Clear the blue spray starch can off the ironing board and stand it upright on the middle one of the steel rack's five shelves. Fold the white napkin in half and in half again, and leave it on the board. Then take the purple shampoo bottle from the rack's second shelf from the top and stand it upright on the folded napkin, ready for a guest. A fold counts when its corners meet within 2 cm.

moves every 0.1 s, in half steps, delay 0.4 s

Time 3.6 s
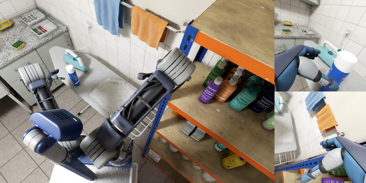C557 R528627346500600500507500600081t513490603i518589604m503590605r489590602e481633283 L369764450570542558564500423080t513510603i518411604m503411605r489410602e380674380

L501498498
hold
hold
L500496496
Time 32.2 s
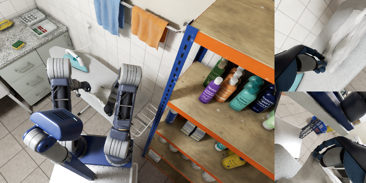C557 R468775378500600500440500420000t520540600i521550605m504534603r490538602e500656371 L420775424500600500432500427000t515457603i519448605m504469601r489461602e419655376

R508490505501500498500 L506488506
R515478514 L513478513
R521468523504500498500 L519466522
R527458529505500496500 L524456530
R534446536506500494500 L531446537
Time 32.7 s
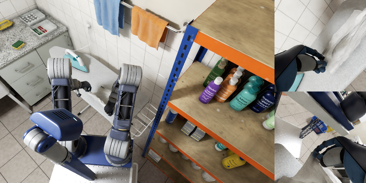C557 R469774379500600500440500420000t520540600i521550605m504534603r490538602e500655370 L421774424500600500432500427000t515457603i519448605m504469601r489461602e419655376

R538438541506500494500 L537438543
R540436545506500494500 L539434546
R540434545506500494500 L539432546
R540434545507500493500 L539432546
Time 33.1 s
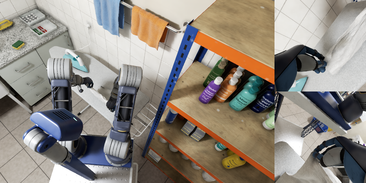C557 R473767384502600503440504420000t519540600i521550605m504534603r490538602e500652366 L425767429500600500432500427000t515457603i519448605m504469601r489461602e421652373

R540434545509502494500 L539432546
R540434545508502495500 L539432546
R540436545506500494500 L539434546
R540440545506500494500 L541440548
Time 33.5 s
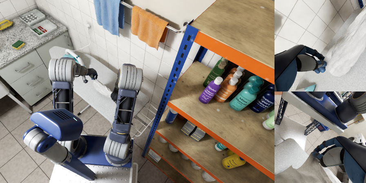C557 R483751396507599508441511420000t519540600i521550605m504534603r490538602e500645358 L435751441500600500432500427000t515457603i519448605m504469601r489461602e427648367

R542446546506500494500e499502502 L541448548
R542454546506500494500 L541454548
R542462546506500494500 L540460549
R544470547505500496500 L541470548
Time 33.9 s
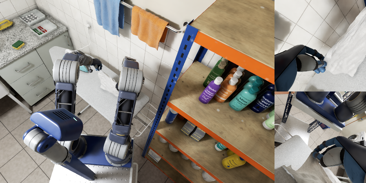C557 R491738406511598513441517421000t519540600i521550605m504534603r490538602e501643355 L444738451500600499432500427000t515457603i519448605m504469601r489461602e433648366

R542478546504500498500 L541476548
R540484542504500498500 L536482544
R534488536502500497500 L531486537e523532527
R525492528502500497500 L523490527
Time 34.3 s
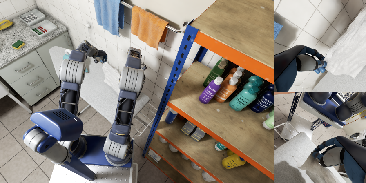C557 R501729417514597517442522422000t519540600i521550605m504534603r490538602e502645357 L453729462500600499432500427000t515457603i519448605m504469601r489461602e438652370

R515496517 L515494517
R508498505 L505496508
hold
R499500497 L497500498
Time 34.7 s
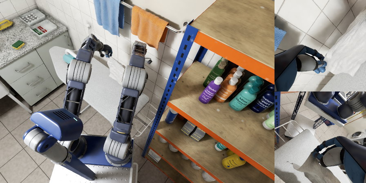C557 R507727425516597519442524422000t519540600i521550605m504534603r490538602e505649361 L460726470500600499432500427000t515457603i519448605m504469601r489461602e441657375

hold
hold
hold
hold
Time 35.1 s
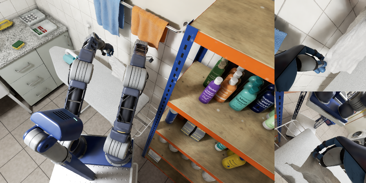C557 R509726427517597519442525422000t519540600i521550605m504534603r490538602e505650363 L461726472500600499432500427000t515457603i519448605m504469601r489461602e443660376

hold
hold
hold
hold
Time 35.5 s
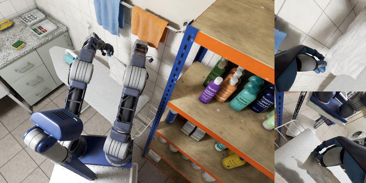C557 R509726427517597519442525422000t519540600i521550605m504534603r490538602e505650363 L461726472500600500432500427000t515457603i519448605m504469601r489461602e443660376

hold
hold
hold
hold
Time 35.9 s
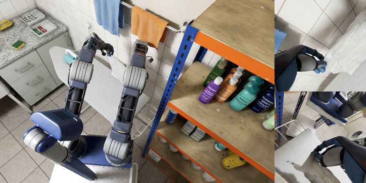C557 R509726427517597519442525422000t519540600i521550605m504534603r490538602e505650363 L461726472500600500432500427000t515457603i519448605m504469601r489461602e443660376

hold
hold
hold
hold
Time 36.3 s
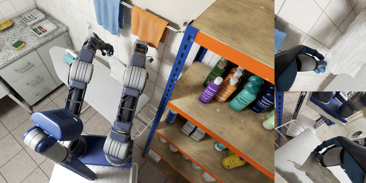C557 R509726427517597519442525422000t519540600i521550605m504534603r490538602e505650363 L461726472500600500432500427000t515457603i519448605m504469601r489461602e443660376

hold
hold
hold
hold
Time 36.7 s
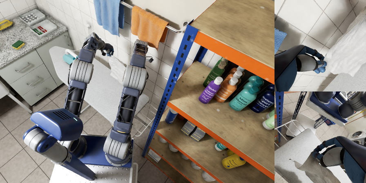C557 R509726427517597519442525422000t519540600i521550605m504534603r490538602e505650363 L461726472500600500432500427000t515457603i519448605m504469601r489461602e443660376

hold
hold
hold
hold
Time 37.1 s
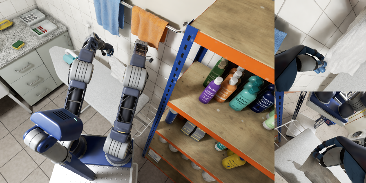C557 R509726427517597519442525422000t519540600i521550605m504534603r490538602e505650363 L461726472500600500432500427000t515457603i519448605m504469601r489461602e443660376

hold
hold
hold
hold
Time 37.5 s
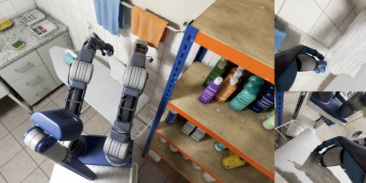C557 R509726427517597519442525422000t519540600i521550605m504534603r490538602e505650363 L461726472500600500432500427000t515457603i519448605m504469601r489461602e443660376

hold
hold
hold
hold
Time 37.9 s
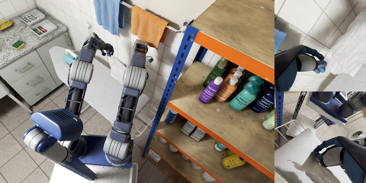C557 R509726427517597519442525422000t519540600i521550605m504534603r490538602e505650363 L461726472500600500432500427000t515457603i519448605m504469601r489461602e443660376

L497500498
R497510493 L496510495
R495522492 L493522493
R492534490499500502500 L489532488
R488542485498500503500 L485540483
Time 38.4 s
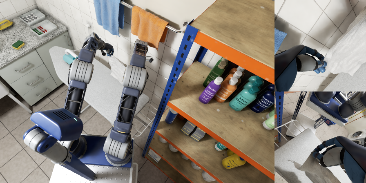C557 R509726427517597519442525422000t519540600i521550605m504534603r490538602e505650363 L461726472500600500432500427000t515457603i519448605m504469601r489461602e443660376

R480544475497500505500 L479542477
R476542468495500504500 L472542470
R470538462495502504500 L465538461
R466536457494502506500 L463534457
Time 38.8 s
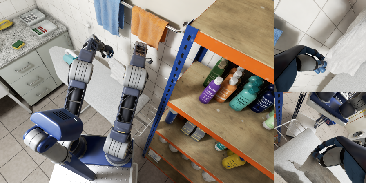C557 R508731426516597519442524422000t519540600i521550605m504534603r490538602e506651364 L460731470500600500432500427000t515457603i519448605m504469601r489461602e442659376

R464534456494500506500 L460534455
R464536456495500504500 L463534455
R464536456495500504500 L462536456e481488493
R464538456494500506500 L462536456
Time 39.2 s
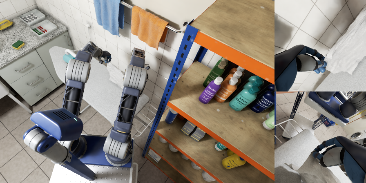C557 R503740419513598515441520422000t519540600i521550605m504534603r490538602e505650363 L454740464500600500432500427000t515457603i519448605m504469601r489461602e438656375

R464540456494500506500 L462538456
R464542456494500506500 L463540455
R464542456494500506500 L464542456
R467544455494500506500 L463542457
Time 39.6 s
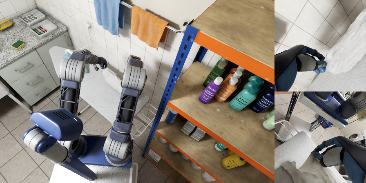C557 R495748410510599511441515421000t519540600i521550605m504534603r490538602e504649363 L447748455500600500432500427000t515457603i519448605m504469601r489461602e433653373

R466544457495500504500 L463544457
R466544457495500504500 L464544456
R466546457494500506500e493516519 L464544456
R468544458494502506500 L465544458
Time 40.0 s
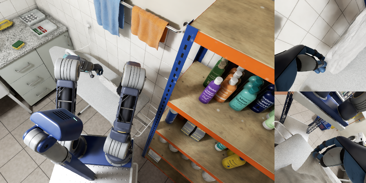C557 R488757402506600507440509420000t519540600i521550605m504534603r490538602e504651365 L440757447500600500432500427000t515457603i519448605m504469601r489461602e427653373

R471540460495500504500 L468540461
R475534465495500504500 L472534466
R480526473 L478526474
R487518480 L486516481
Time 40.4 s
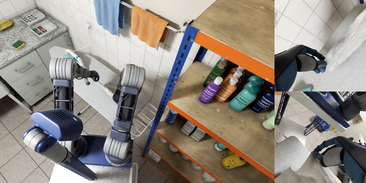C557 R481766393503600503440504420000t519540600i521550605m504534603r490538602e503654368 L433766438500600500432500427000t515457603i519448605m504469601r489461602e422654375

R493508486499500502500 L491508487
hold
hold
hold
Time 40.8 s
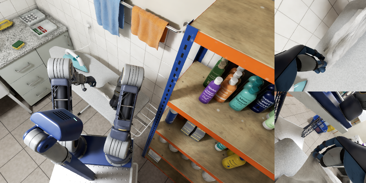C557 R476773388501600500440500420000t519540600i521550605m504535603r490538602e503657371 L428773433500600500432500427000t515457603i519448605m504469601r489461602e419656377

R508510505 L507508507500498500500
R517522518 L517520518
R528534530 L527532529502496501500
R536540537 L533540538502494501500e527540536
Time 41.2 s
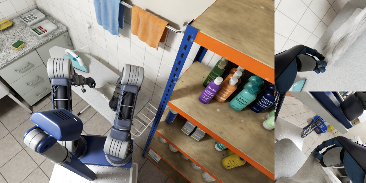C557 R475773387500600500440500420000t519540600i521550605m504535603r490538602e503657371 L427774432500600500432500427000t515457603i519448605m504469601r489461602e419656377

R538544541 L536542540
R538544541 L535540539500496500500
R536542537 L533538538500494500500
R533538533 L532538535
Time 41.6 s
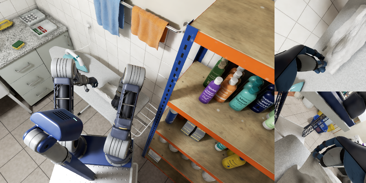C557 R481780394500600500440500420000t519540600i521550605m504534603r490538602e506664377 L433780438500600500434500425000t515457603i519448605m504469601r489461602e423663383

R530536531 L530536531500498500500
R527536529 L527532529500496500500
R525536528 L525530528
R526534526 L523530527
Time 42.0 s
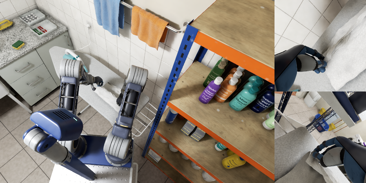C557 R489789403500600499440499420000t519540600i521550605m504534603r490538602e510674383 L440789447500600500436500423000t515457603i519448605m504469601r489461602e427672389

R524532525 L523530527503498499500
R524532525 L523530527
R521528523 L521526523500498500500
R517522518e501530510 L515520517
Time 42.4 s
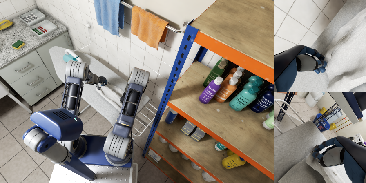C557 R494795409500600500440500420000t519540600i521550605m504534603r490538602e512680386 L445795453500600499437500422000t515457603i519448605m504469601r489461602e430678392

R509514508e496518507 L508510510
hold
hold
hold
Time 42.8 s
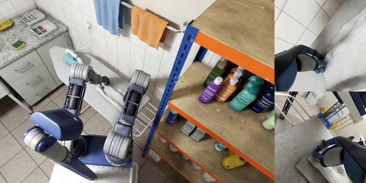C557 R499802415500600500440500420000t519540600i521550605m504534603r490538602e514690390 L451802459500600500438500422000t515457603i519448605m504469601r489461602e433687396

R502498497
R503498495i495481491m501494496
Rt497514492i496486494m500500498r499504500 Lt502479487i498517493m500497500r500496501
Rt494498501i496496498m500511501r499510500 Lt499501498i498506498m499487503r500492500
Rt493485504i497503500m500516502r500512500 Lt498517501i498499500m499478505r499483502
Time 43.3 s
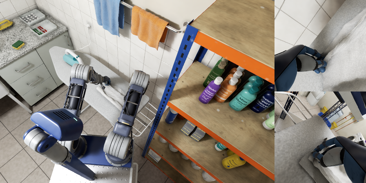C557 R499803415500600500440500420000t519540600i521550605m504534603r490538602e514691390 L451803459500600500438500421000t515457603i519448605m504469601r489461602e433688397

Rt494482504i498504500m500515501r500513500 Lt497520501i498498500m499480504r500487500
Rt496484503i499505501m500513501 Lt497520501i499497500m499481503
Rt499494501m500506501 Lt499508501m500492501
Ri500501500 Lm500498500
